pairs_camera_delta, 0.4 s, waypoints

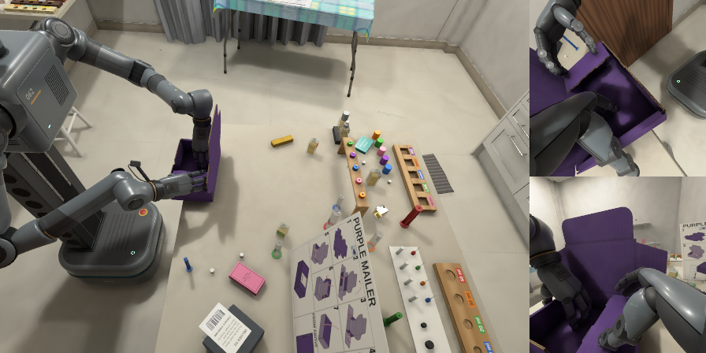R -254 0 1034, 12 -15 98, 99 -9 -14, 77, tips 19 0 124, 28 93 125, 6 95 125, -17 94 121. L -245 -100 1190, -3 31 95, 2 -95 31, 94, tips 17 9 123, 29 -102 125, 6 -103 125, -18 -102 121. Base. Camera 941, 6 -60 -80

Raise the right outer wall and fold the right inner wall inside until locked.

R: position x=+1 y=+5 z=+8 rotation rx=-8.6 ry=-6.3 rz=+0.5 grip=-4 thumb thumb_x=-2 thumb_y=+1 thumb_z=+1 index index_x=+0 index_y=-1 index_z=+1 middle middle_x=+0 middle_y=-2 middle_z=+0 ring ring_x=+0 ring_y=+0 ring_z=+0 | L: position x=-1 y=+5 z=+7 rotation rx=+1.3 ry=-0.5 rz=+0.5 grip=+1 thumb thumb_x=-1 thumb_y=+0 thumb_z=+1 index index_x=+0 index_y=+0 index_z=+0 middle middle_x=+0 middle_y=-13 middle_z=-1 ring ring_x=+0 ring_y=+0 ring_z=+0 | base forward=+0 left=+0 turn_left=+0.0
